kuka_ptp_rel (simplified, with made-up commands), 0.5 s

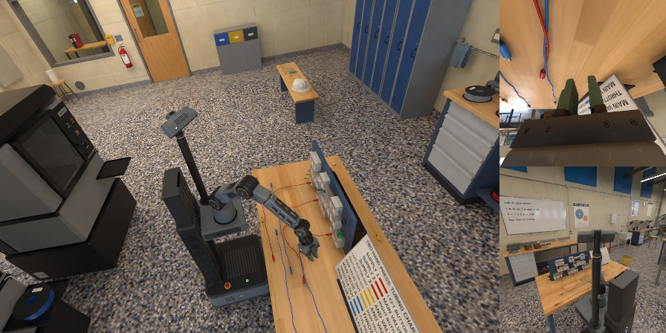R joints 43 44 82 -17 33 37, 482 -434 81, 16 -37 -92, 92 39 0, 20. Torso joints 462. Base. Camera 216 -1064 1327, 4 76 -65, 97 -19 -15

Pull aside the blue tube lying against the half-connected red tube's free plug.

PTP_REL {A1 3.59, A2 2.32, A3 -3.38, A4 -6.32, A5 5.64, A6 19.70}
